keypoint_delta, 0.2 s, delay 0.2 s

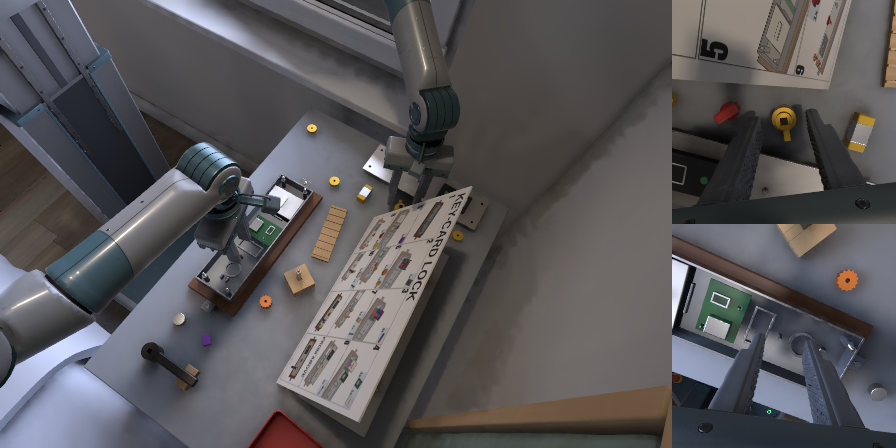R -154 756 330, 1 100 0, -28 0 -96, 39. L 192 789 467, -2 99 -11, -99 0 16, 45. Base. Camera 852, 5 89 45, 100 -5 0

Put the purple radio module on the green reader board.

R457516377473500502524500498 L500500500 B500500500
